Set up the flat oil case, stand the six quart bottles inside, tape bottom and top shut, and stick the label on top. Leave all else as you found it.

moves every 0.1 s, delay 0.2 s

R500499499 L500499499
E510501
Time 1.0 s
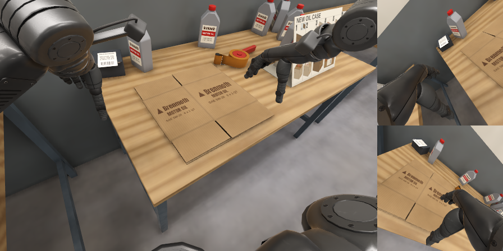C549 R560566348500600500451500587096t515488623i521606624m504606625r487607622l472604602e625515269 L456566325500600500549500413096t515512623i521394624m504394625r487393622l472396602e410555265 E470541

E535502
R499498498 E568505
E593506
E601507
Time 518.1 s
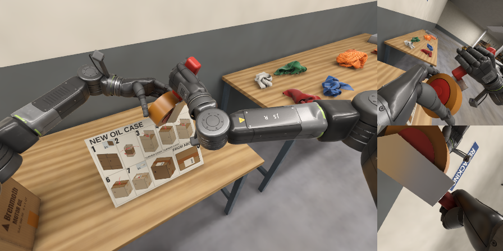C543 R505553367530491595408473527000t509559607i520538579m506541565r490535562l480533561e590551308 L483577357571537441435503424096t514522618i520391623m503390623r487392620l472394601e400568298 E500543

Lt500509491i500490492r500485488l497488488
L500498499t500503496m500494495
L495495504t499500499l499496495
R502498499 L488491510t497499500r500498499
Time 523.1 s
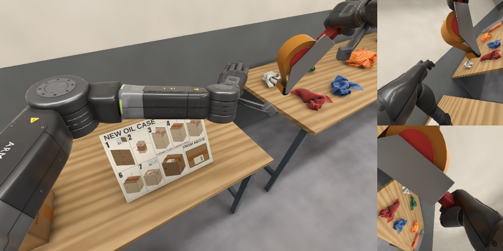C543 R618537391570552549447491584000t510559607i521539578m506541565r490534562l480533561e625533277 L542577370522581555469559425096t515536606i521370607m504369608r487369605l470376584e445547315 E500543

B480549515
B479554516
B477558518
B475561519
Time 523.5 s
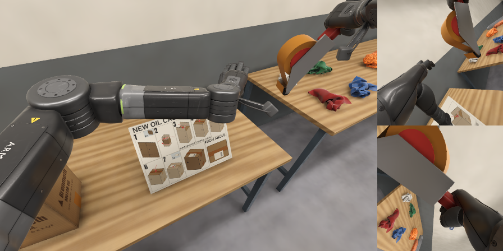C543 R619538392570552549447491585000t510559607i521539578m506541565r490534562l480533561e626533277 L542577370522581555469559425096t515536606i521370607m504369608r487369605l470376584e447547316 E500543

B474564519
B473567520
B472569521
B471570522
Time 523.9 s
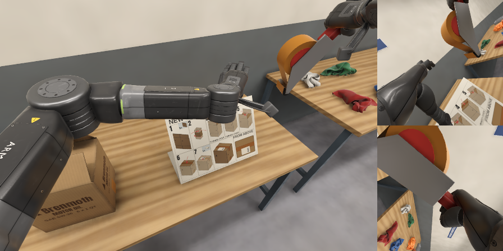C543 R619537392570552549447491585000t510559607i521539578m506541565r490534562l480533561e627533277 L542577370522581555469559425096t515536606i521370607m504369608r487369605l470376584e448547316 E500543

B472569521
B471570522
B471570521
B472569521
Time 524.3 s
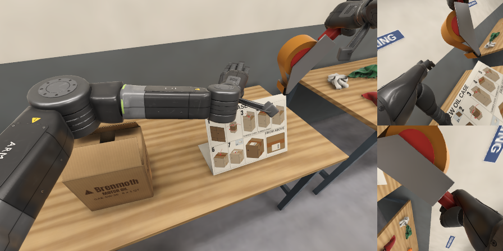C543 R619537392570552549447491585000t510559607i521539578m506541565r490534562l480533561e628533277 L543577370522581555469559425096t515536606i521370607m504369608r487369605l470376584e449547316 E500543

B473567520
B473565520
B474563519
B476560518
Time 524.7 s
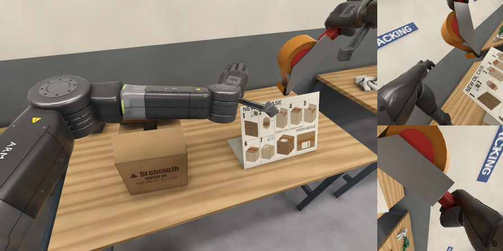C543 R619537392570552549447491585000t510559607i521539578m506541565r490534562l480533561e628533278 L543577370522581555469559425096t515536606i521370607m504369608r487369605l470376584e449547316 E500543

B478555517
B480551516
B481546514
B483542513
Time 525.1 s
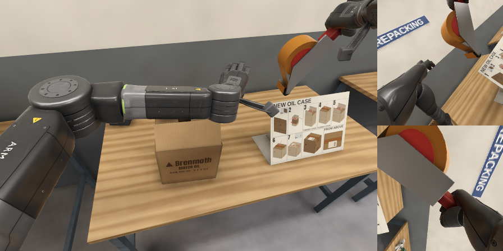C543 R620537392570552549447491585000t510559607i521539578m506541565r490534562l480533561e628533278 L543577370522581555469559425096t515536606i521370607m504369608r487369605l470376584e449547316 E500543

B485537511
B488531509
B490525507
B493519506
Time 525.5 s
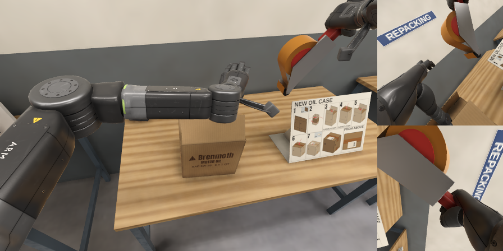C543 R620537392570552549447491585000t510559607i521539578m506541565r490534562l480533561e626533278 L543577370522581555469559425096t515536606i521370607m504369608r487369605l470376584e448548316 E500543

B495513504
B498507502
B502493498
B504486496
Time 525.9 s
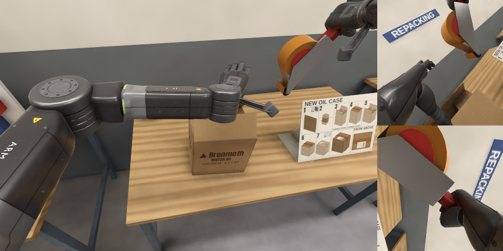C543 R620537392570552549447491585000t510559607i521539578m506541565r490534562l480533561e625533278 L543577370522581555469559425096t515536606i521370607m504369608r487369605l470376584e446548315 E500543

B503488497
hold
hold
hold
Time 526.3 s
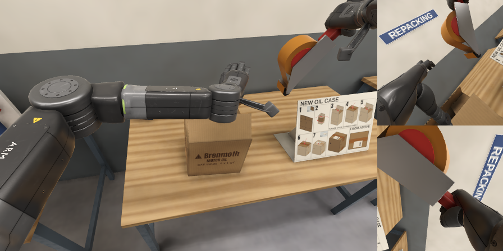C543 R620538392570552549448491585000t510559607i521539578m506541565r490534562l480533561e622533277 L543578370522581554469558425096t515536606i521370607m504369608r487369605l470376584e443548314 E500543

hold
hold
hold
hold
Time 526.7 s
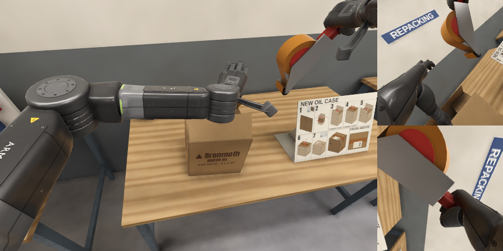C543 R619536392570551549447491584000t510559607i521539578m506541565r490534562l480533561e625533278 L542577370522581555470559425096t515536606i521370607m504369608r487369605l470376584e445547315 E500543

hold
hold
R496496498 L496498498
R497497498
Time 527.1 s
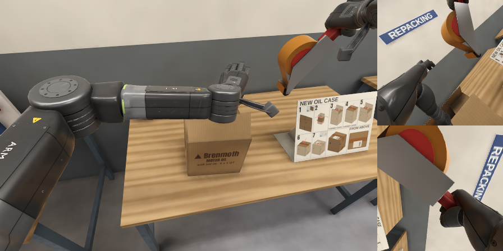C543 R619538392570552549447491585000t510559607i521539578m506541565r490534562l480533561e623533277 L542577370522581554469559425096t515536606i521370607m504369608r487369605l470376584e444547314 E500543

hold
hold
hold
hold
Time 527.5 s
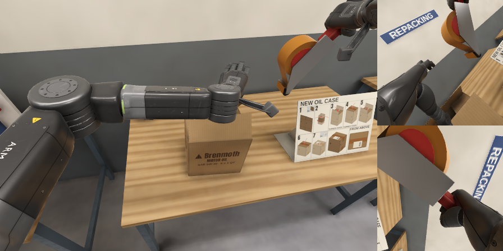C543 R620537392570552549447491585000t510559607i521539578m506541565r490534562l480533561e624533277 L543577370522581555469559425096t515536606i521370607m504369608r487369605l470376584e445548315 E500543

hold
hold
Lt501499501
Lt523484509i501497499m500498500
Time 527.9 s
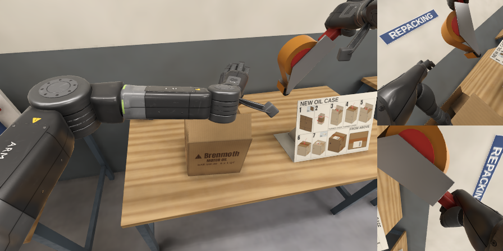C543 R619538392570552549447491585000t510559607i521539578m506541565r490534562l480533561e624533277 L543577370522581555469559425096t515536606i521370607m504369608r487369605l470376584e445548315 E500543

Lt553454509i503493496m500491500r499497499l499500499
Lt564421493i505490493m501486499r498494498l496500500
Lt540401470i504490492m501484495r496489495l492499499
Lt493405459i503494494m500488494r496490494l492502501
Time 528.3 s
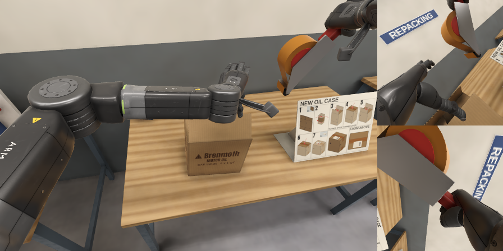C543 R619537392570552549447491585000t510559607i521539578m506541565r490534562l480533561e624533277 L543577370522581555469559425096t555508617i523365604m504362608r487367604l469376585e445548315 E500543

Lt471438471m500493496r497494496l495501500
Lt472472490
Lt485492499l499501500
Ll499498497 B499501502
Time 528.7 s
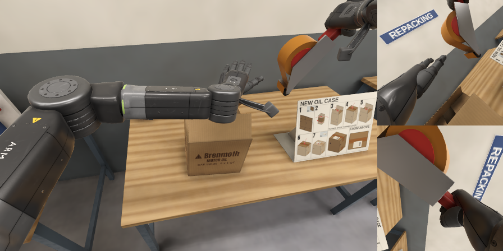C543 R619537392570552549447491585000t510559607i521539578m506541565r490534562l480533561e624533277 L543577370522581555469559425034t565401575i527357597m504347602r482356598l462379589e445548315 E500543

Ll499497496 B497506512
B493512526
B491515531
L494497498 B494512523
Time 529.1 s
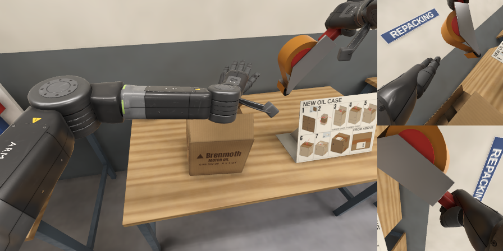C543 R619538392570552549447491585000t510559607i521539578m506541565r490534562l480533561e623533276 L542578370522581555469559425030t555396575i527357597m504347602r482356598l461380589e445548315 E500543

R498497497 B503494488
B507485470
B507487474
hold
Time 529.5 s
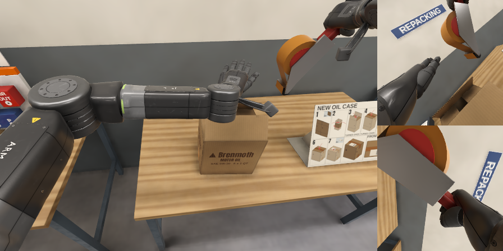C543 R620535392571550549447492585000t510559607i521539578m506541565r490534562l480533561e627533280 L544576371523580555470560425030t555396575i527357597m504347602r482356598l461380589e448548314 E500543

hold
hold
hold
L499499498
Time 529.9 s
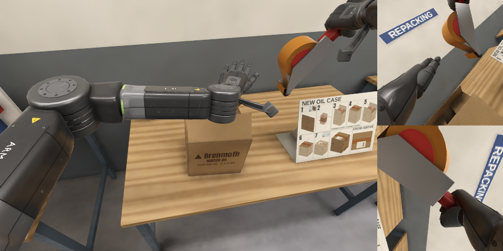C543 R619539392570552549447491584000t510559607i521539578m506541565r490534562l480533561e621533276 L541578370521581554469559425030t555396575i527357597m504347602r482356598l461380589e442547314 E500543

hold
hold
hold
hold
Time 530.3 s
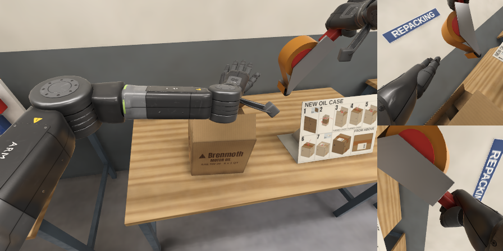C543 R620538392570552549447491585000t510559607i521539578m506541565r490534562l480533561e624533277 L543577370522581555469559425030t555396575i527357597m504347602r482356598l461380588e446548315 E500543

R494495497
hold
hold
hold
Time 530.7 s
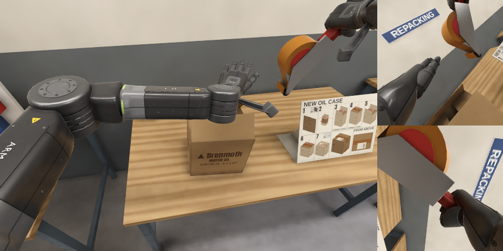C543 R620538392570551549447491584000t510559607i521539578m506541565r490534562l480533561e624533277 L542577370522581555469559425030t555396575i527357597m504347602r482356598l461379588e445548315 E500543

hold
L500499499
hold
hold
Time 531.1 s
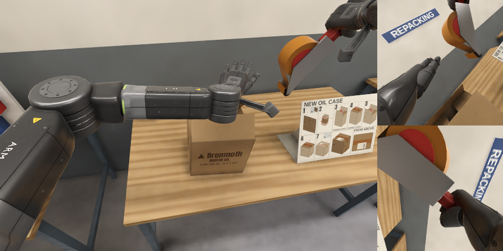C543 R620538392570552549447491585000t510559607i521539578m506541565r490534562l480533561e624533277 L543577370522581555469559425030t555396575i527357597m504347602r482356598l461379588e445548315 E500543

R494496498499500501500 L497507498501500499500
R492496498498500501500 L495517499503500499500
R488495499497500501500 L493534500506499498500
R484495499496500501500 L490545502508498497500e498536498
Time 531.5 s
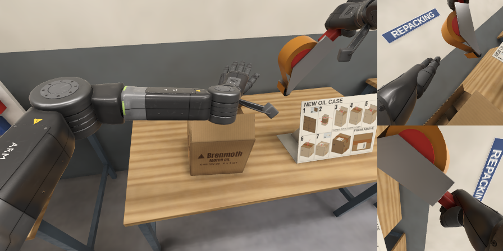C543 R620538392570552549447492585000t510559607i521539578m506541565r490534562l480533561e624533277 L543579370522580555470559426030t555396575i527357597m504347602r482356598l461379588e445548315 E500543

R481494499496501501500 L489555503509498496500e498542496
R479494499496501500500 L489555504509498496500e500542494
R478493498497500499500 L491550507507499497500e503538493
R477493497498500498500 L493541512505499498500e504529493
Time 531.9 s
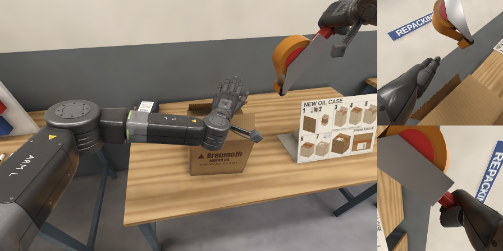C543 R614537392571553546448496585000t510559607i521539578m506541565r490534562l480533561e621531280 L540596372524574563473568431030t555396575i527357597m504347602r482356598l461379588e443561314 E500543

R476493496499500498500 L495533517e508521495
R474494497499500497500 L496528518e509516496
R470493497500500497500 L497522513498500500500
R466493496500500496500 L497519505496500501500t499499500
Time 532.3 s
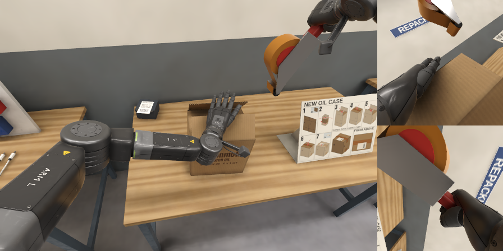C543 R606535392573551545448500585000t510559607i521539578m506541565r490534562l480533561e618529283 L538612377525569568476572435030t555396575i527357597m504347602r482356598l461379588e445572312 E500543

R460493495500500496500 L497518495494500502500
R457493495500500495500 L497516488493500503500t501500500l499499498
R453494496500500495500e479489515 L497517485491500503500t501500500
R451496497500500495500e476488516 L497518485490500503500t501501500l499503503
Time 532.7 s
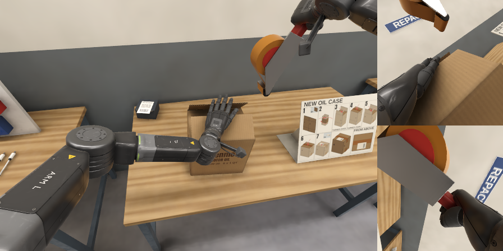C543 R593533391577545546448503585000t510559607i521539578m506541565r490534562l480533561e614527287 L537619379524573564474569432029t555395574i527357597m504347602r482356598l461376585e446576311 E500543

R447499497500500494500e472488518 L497519485489500503500t502501501l498501500
R443502496500500493500e468490520 L497519486487500503500t501501501l498504503
R438503495500500493500e462491522 L498517486487501503500t500500501l498500498
R437504493501500493500e458492522 L498514484488501503500l499500497
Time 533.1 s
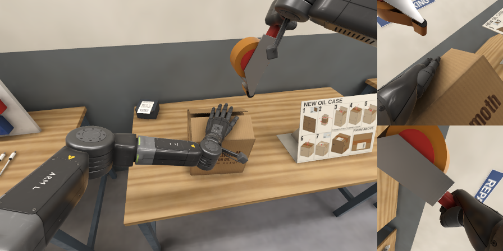C543 R575532390580537546448507585000t510559607i521539578m506541565r490534562l480533561e605523293 L537625373520580557472560425030t556396574i527357597m504347602r482356598l461378586e446576311 E500543

R437504492501500493500e455494521 L498512485490500503500
R438506492501500493500e452496520 L498510488491500502500t501500500i500501501l500502499
R439508493500500494500e449498518 L499509491493500502500t501501501i500501502l500500499
R439510494500500494500e446500516 L499509493494500502500m500500499l500500501
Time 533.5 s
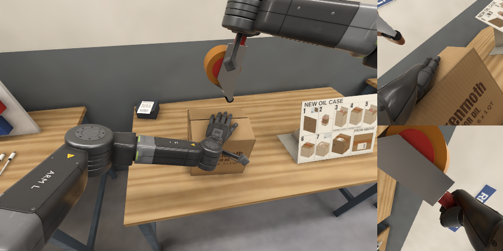C543 R552534388584527547449512585000t510559607i521539578m506541565r490534562l480533561e590519301 L536630368516588545469548418030t555395574i527355594m504346602r482355597l459377583e446575311 E500543

R438510495500500494500 L499509494495500502500t499500501i500502503l501500501
R439512494501500494500 L499508495495501502500t501501501i500503504m500502502
R441516494501500494500 L499508496m500501502l501501502
R443520494500500494500 Lt502502502i501503504
